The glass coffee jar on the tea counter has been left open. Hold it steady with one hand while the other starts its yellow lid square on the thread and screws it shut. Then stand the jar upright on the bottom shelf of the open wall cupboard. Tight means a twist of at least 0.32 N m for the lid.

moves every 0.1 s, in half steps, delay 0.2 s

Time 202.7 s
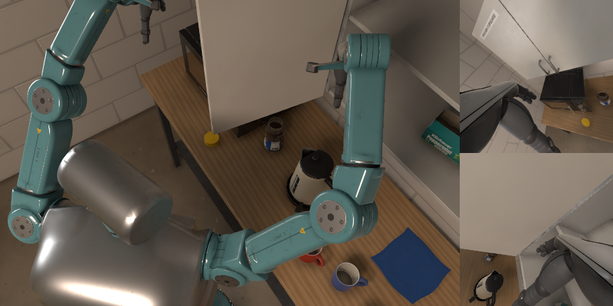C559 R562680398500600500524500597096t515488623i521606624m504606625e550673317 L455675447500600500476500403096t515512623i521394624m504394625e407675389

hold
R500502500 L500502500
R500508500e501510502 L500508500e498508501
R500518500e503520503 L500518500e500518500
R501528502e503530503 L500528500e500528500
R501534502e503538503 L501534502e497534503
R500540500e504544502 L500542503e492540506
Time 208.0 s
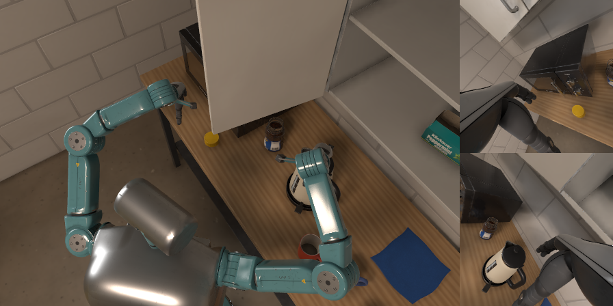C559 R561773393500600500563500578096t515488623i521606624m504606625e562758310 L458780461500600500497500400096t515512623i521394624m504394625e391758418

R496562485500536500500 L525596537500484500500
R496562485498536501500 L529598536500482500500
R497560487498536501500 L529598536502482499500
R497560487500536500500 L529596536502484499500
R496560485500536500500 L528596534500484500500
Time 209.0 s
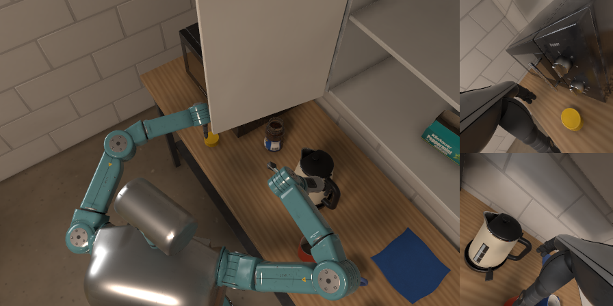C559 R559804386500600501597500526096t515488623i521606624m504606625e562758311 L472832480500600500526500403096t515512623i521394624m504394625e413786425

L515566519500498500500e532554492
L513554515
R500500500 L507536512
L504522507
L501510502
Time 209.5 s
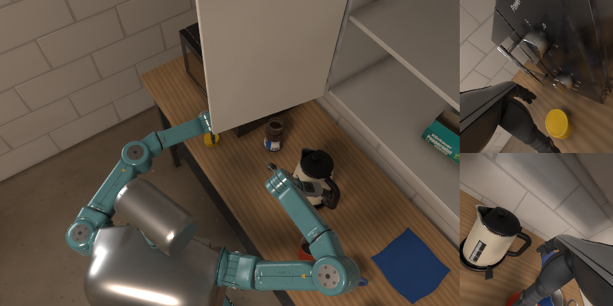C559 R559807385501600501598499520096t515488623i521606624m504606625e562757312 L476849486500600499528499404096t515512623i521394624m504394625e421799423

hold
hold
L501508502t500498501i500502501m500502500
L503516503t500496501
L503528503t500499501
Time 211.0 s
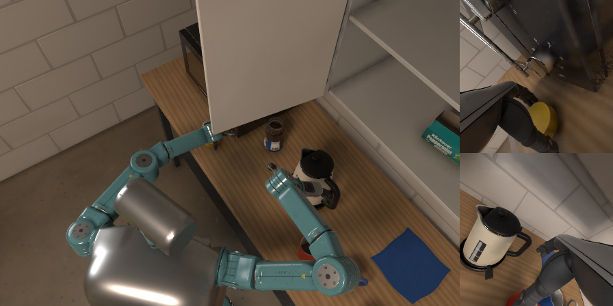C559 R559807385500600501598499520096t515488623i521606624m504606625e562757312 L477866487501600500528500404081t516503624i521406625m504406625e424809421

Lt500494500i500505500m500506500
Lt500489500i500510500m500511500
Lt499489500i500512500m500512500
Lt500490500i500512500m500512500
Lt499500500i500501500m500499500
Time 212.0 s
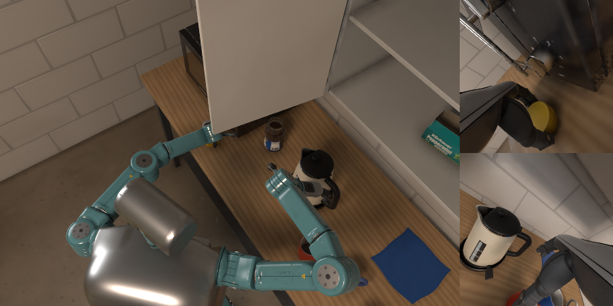C559 R559807385500600501598499520096t515488623i521606624m504606625e562757312 L477866487501600500528500404059t515491624i521417625m504416625e424809421

hold
hold
L499496498
L497490497
L496478495
L494468492
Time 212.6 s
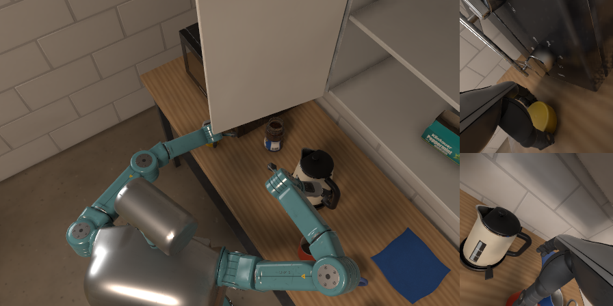C559 R559807385500600501598499520096t515488623i521606624m504606625e562757312 L477866487501600500528500404059t515491624i521417625m504417625e423809422

L489456486
L483448480
L481446477
L482454478
L486466483
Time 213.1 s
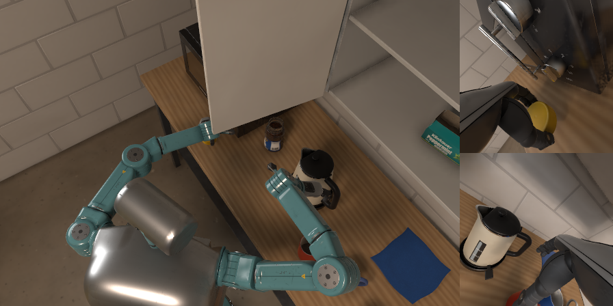C559 R559807385500600501598499520096t515488623i521606624m504606625e562757312 L474855483501600501528500404059t515491624i521417625m504417625e414802426

L491478489
L495490494
hold
hold
hold
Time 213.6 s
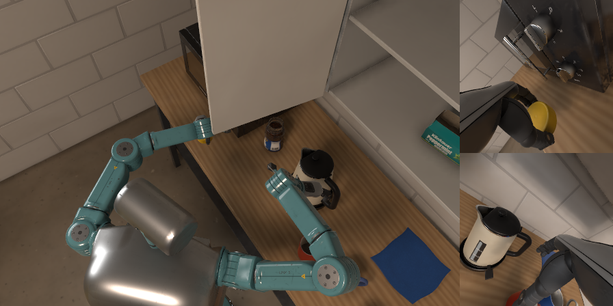C559 R559807385500600501598499520096t515488623i521606624m504606625e562757312 L471849480501600500528500404059t515491624i521417625m504417625e410799428

R499496498 L500496500
R500484497e492476496 L500482500e503480495
R500468497e486454493 L500466500e505460488
R499456496e484440493 L500452497503500500500e507444484
R499448498e484438493 L499446496e506442482
R500448500e485440494 L500448500e507444484
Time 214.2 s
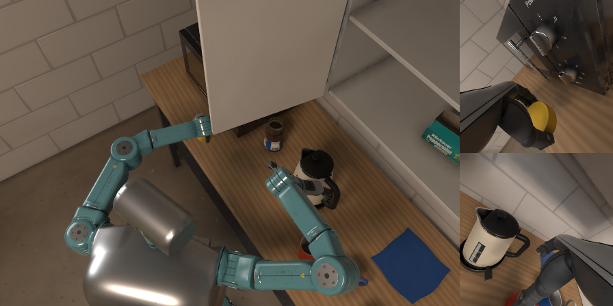C559 R559802385501600501598499520096t515488623i521606624m504606625e559749311 L471843480501600500528500404059t515491624i521417625m504417625e411791426

R500454500e489446496 L500458500e507452484
R500458500e492448496 L500458500e507454484
R501460502e492448499 L500460500e509456485
R501458502e492450499 L498460501e509456485
R500460500e493452498 L500462500e509458485
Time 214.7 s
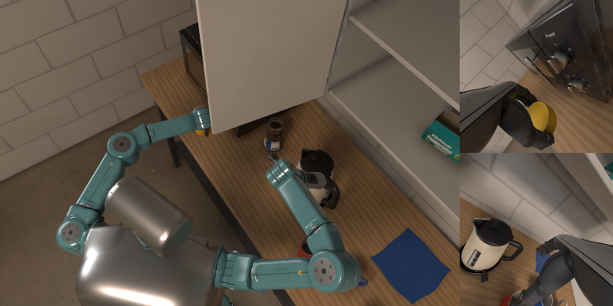C559 R558790385500600500598500520096t515488623i521606624m504606625e556734310 L471830480500600501528501404059t515491624i521417625m504417625e413778421

R500460500e494450499 L501462502e510458484
R501464502e494448502 L501464502e510458484
R500470503e495450504 L498472501e511462485
R500484503e495468504 L500486500e508478491
hold
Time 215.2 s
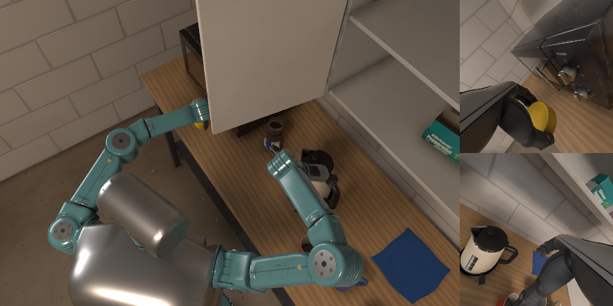C559 R559779385500600500598499520096t515488623i521606624m504606625e555721310 L471820480500600501528501404059t515491624i521417625m504417625e415767417

hold
L500498503500500500500
hold
hold
hold
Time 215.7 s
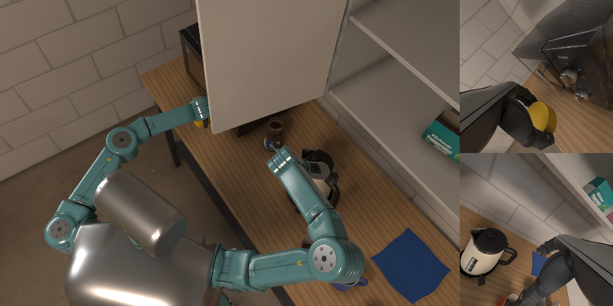C559 R559778385500600500598499520096t515488623i521606624m504606625e554720310 L471820480500600501528501404059t515491624i521417625m504417625e416766417

R506502501500502500500
R513504500506504501500
R524506498511506501500e520526483
R536510499517506502500e531542477
R544516503521508501500e538556474
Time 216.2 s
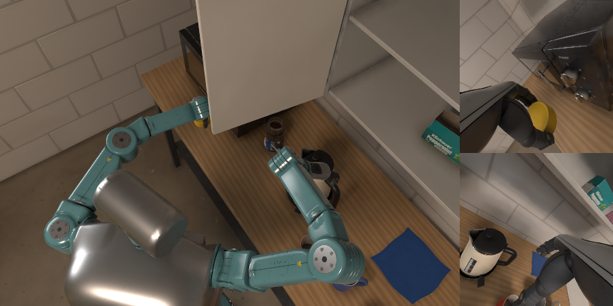C559 R560779385500600503598499518096t515488623i521606624m504606625e556722308 L471819480500600501528501404059t515491624i521417625m504417625e416766417

R546522509527510501500e542568476
R545528514530510501500e545580479
R539534522532510505500e544590484
R530540533535508505500e543604496
R517540546537504504500e540614508 L500500500498500501500
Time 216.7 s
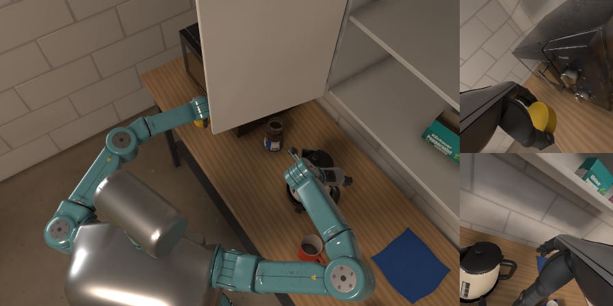C559 R572784388499597526600498510096t515488623i521606624m504606625e567741302 L471819480500600501528501404059t515491624i521417625m504417625e416766417

R499538558539502504500e533614522
R481530568539500504500e526610538
R464520576541496505500e518604550
R450510580541494505500e508596560 L500500500
R440500578538492505500e501582567
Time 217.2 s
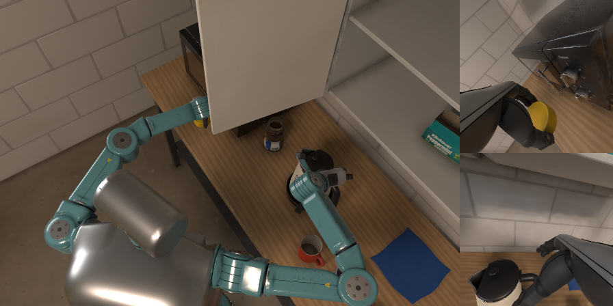C559 R572793404496582557600500507096t515488623i521606624m504606625e575771309 L471819480500600500528500404059t515491624i521417625m504417625e416766416

R433488573537490504500e495568566
R431482564534490503500e489554566
R435478553528490503500e490540557
R445478540523490502500e488528546
R459482526517494502500e491520533
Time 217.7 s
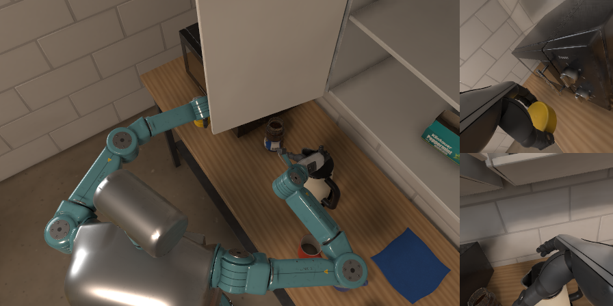C559 R555790424487559580599501515096t515488623i521606624m504606625e574788327 L471819480500600500528500404059t515491624i521417625m504417625e416766417

R476488515510496502500
R489496506504498502500
R498498501
hold
hold
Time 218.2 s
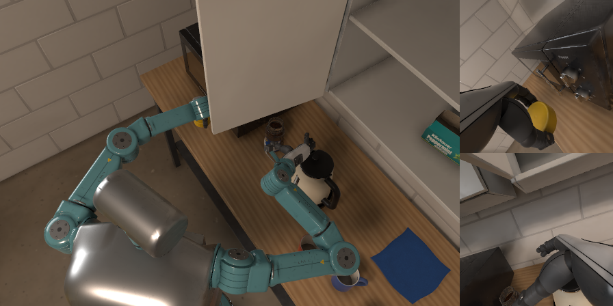C559 R547786430483550585598500520096t515488623i521606624m504606625e573791332 L471819480500600500528500404059t515491624i521417625m504417625e416766417

hold
R495506504502502499500
R492512509503506500500
R481524518506512501500
R472532526508518501500
R463542533513524500500
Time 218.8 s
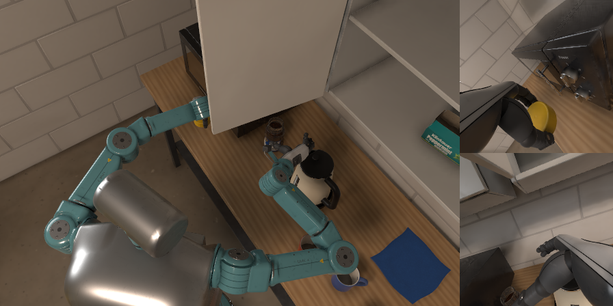C559 R546788431486549586599500517096t515488623i521606624m504606625e571795336 L471819480500600500528500404059t515491624i521417625m504417625e416766417

R459550539513528500500
R456556541513530500500
R459558541513528500500
R466566538512524498500e425566541
R478572533508522501500e423574519
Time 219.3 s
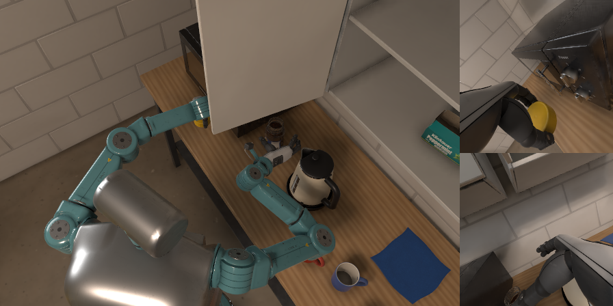C559 R537800441506539592600499493096t515488623i521606624m504606625e555811355 L471819480500600500528500404059t515491624i521417625m504417625e416766416

R489580530506518501500e423574501
R497584528503514500500e426568489
R502588527502510499500e428560482
R505586525500510500500e444542489
R504576520500510500500e463522499
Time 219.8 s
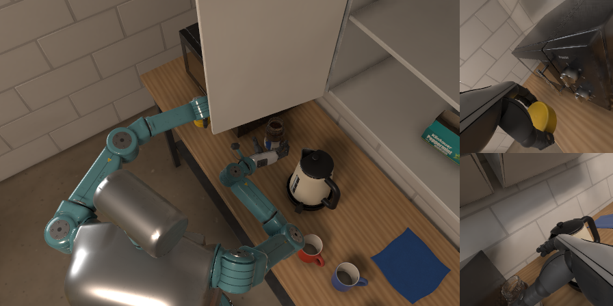C559 R534820449522534591597500477096t515488623i521606624m504606625e535829355 L471819480500600500528500404059t515491624i521417625m504417625e416766416

R504562517500508500500
R503544513500504500500
R501528507500502500500
R500512503
hold
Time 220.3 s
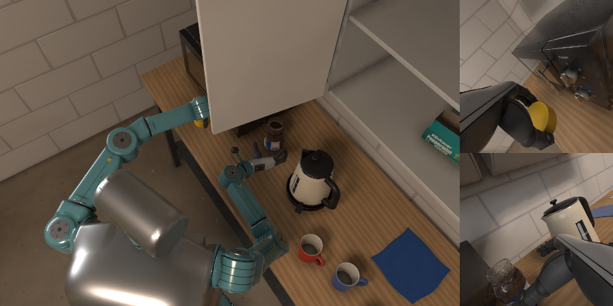C559 R535837454528534590595500470096t515488623i521606624m504606625e528833356 L471819480500600500528500404059t515491624i521417625m504417625e416766417

R500500500
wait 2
R502506506
R506514513
R508526525
R510536534
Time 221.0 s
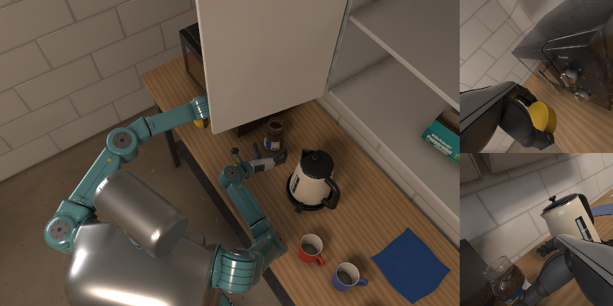C559 R535839455528534590595500470096t515488623i521606624m504606625e528833356 L471819480500600500528500404059t515491624i521417625m504417625e416766417

R512540540
R514540543
R514532543
R513524544
R513518544
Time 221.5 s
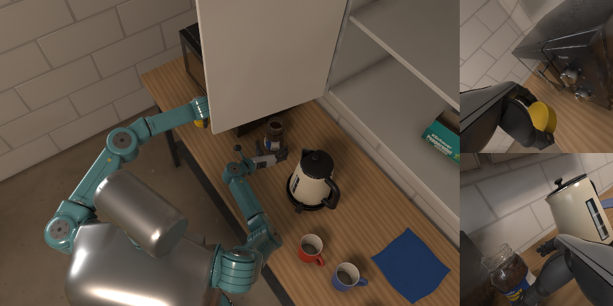C559 R538848465528534590595500470096t515488623i521606624m504606625e523830363 L471819480500600500528500404059t515491624i521417625m504417625e416766417

R514516543
R512514540
R511512535
R509508526 Lt499486499i500509500m501506500
R506504516
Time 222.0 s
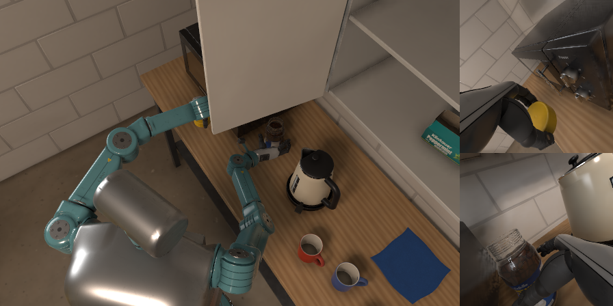C559 R542853476528534590595500470096t515488623i521606624m504606625e516824373 L471819480500600500528500404059t515491624i521417625m504417625e416766417

R501502507
hold
R500500500
Rt500502501i500498501m500497500 Lt502486499m500506499
Rt500508501i500492501m500492500
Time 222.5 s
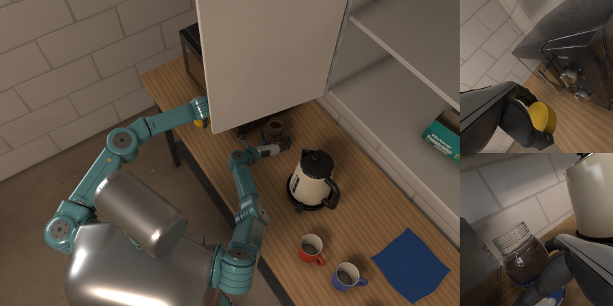C559 R543854479528534590595500470096t515488623i521606624m504606625e514821376 L471819480500600500528500404059t514491624i521418625m505417626e416766417

Rt500511501i500489501m500488500
Rt500512500i500487500m500488500
Rt500512500i500489500m500488500
Rt500512500i500489500m500488500
Rt500514500i500488500m500488500
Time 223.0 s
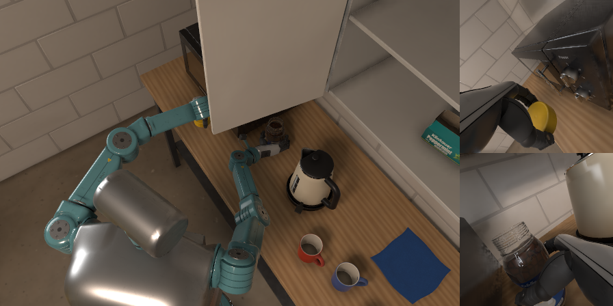C559 R543854479528534590595500470073t515503624i521590625m504591625e514822376 L471819480500600500528500404059t515491624i521418625m504417626e416766417

Rt500502500i500497500m500496500
Rt500513500i500494500
Rt501526498i500487499m500494499
Rt502536495i499481498m500490498
Ri499480498
Rt502535494i499479497m500488498
hold
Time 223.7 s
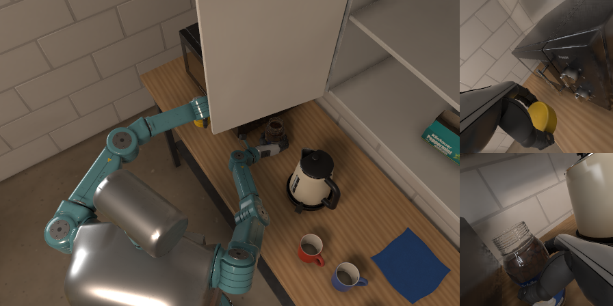C559 R543854479528534590595500470064t515507624i520585625m504586625e514821376 L471819480500600500528500404059t515491624i521418625m504417626e416766417

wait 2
R502496499
R499494498
R491488495500498500500
R479484487500492500500
R464486478500486500500t505534495
R450490471500482500500
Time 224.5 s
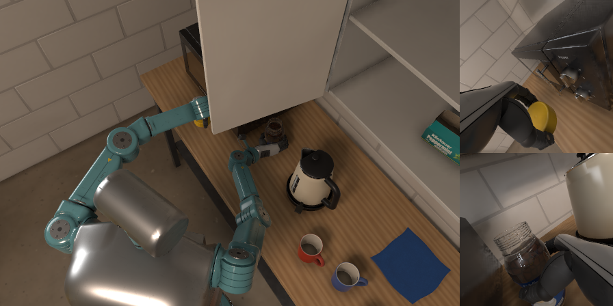C559 R541852478526535590596500472064t513508624i520586625m504587625e516824373 L471819480500600500528500404059t515491624i521418625m504417626e416766417

R439494467500478500500
R437496464501476502500
R437496464503476500500
R438496466502476499500 L500500497
R438498466500476500500 L502500490500498500500
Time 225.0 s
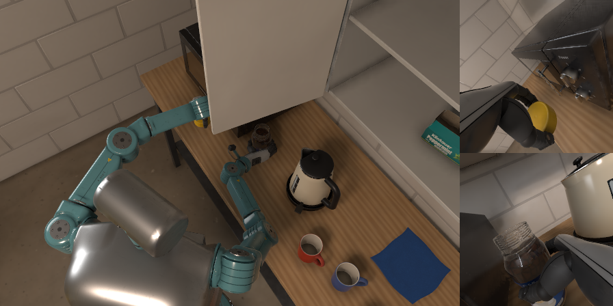C559 R525851469508534594600500491064t514507624i520585625m504587625e522833360 L471819480500600500528500404059t515491624i521418625m504417626e416766417

R437498464500476500500 L505498478500494500500
R437498464500476500500 L511496457500488500500t502486499i499509499e498508501
R437498464500476500500 L516494438500482500500e500514500
R436498467500476500500 L522494423499478498500e507508496
R436498467501476502500 L524494418499478498500
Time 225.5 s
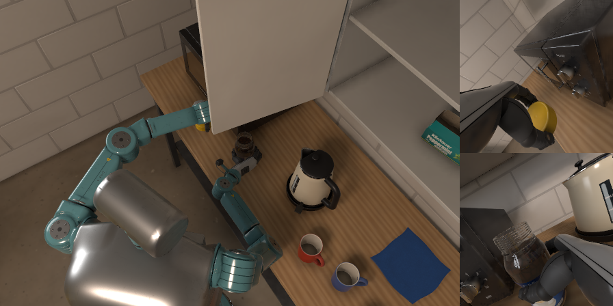C559 R507851460488535593599500513064t514507624i520585625m504587625e525837351 L474819472500600500536500407059t516491624i521418625m504417625e416767417

R440498464500476500500 L521498425500480500500
R441498466500476500500 L518502436498482501500
R449502472500480500500 L511508460498488501500
R459506479500484500500 L506508479
R476508486 L502506493500498500500
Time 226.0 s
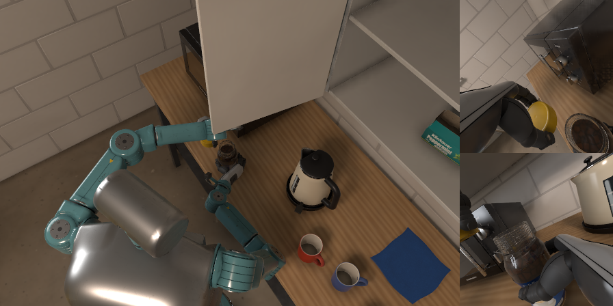C559 R491851451468534588594500534064t514507624i520585625m504587625e526839344 L479819454501600500551500414059t516491624i521418625m504417625e420767415

R489510493500496500500 L500502497
R496508498
R500506500
hold
hold
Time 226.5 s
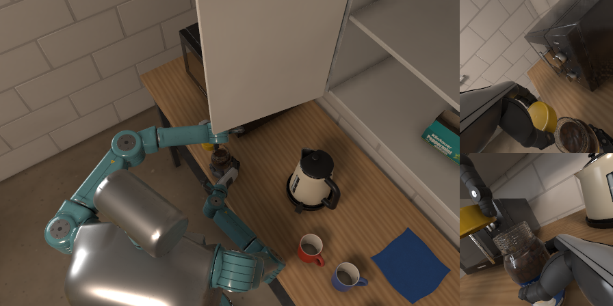C559 R487853450465534587593500538064t514507624i520585625m504587625e526840343 L479820453500600500552500414059t516491624i521418625m504417625e420768414

Lt499486499
hold
hold
L507502496
L516504492
L528508487
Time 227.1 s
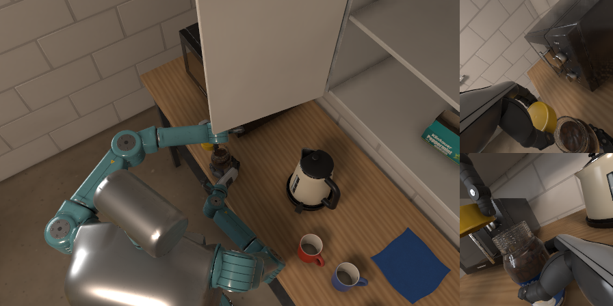C559 R487854450465534587593500538064t515507625i520585625m504587625e526840343 L479820454501600500552500414059t515491624i521418625m504417625e421768414

L536512484
L536514484498500501500
L530514486
L518516490
L507516496
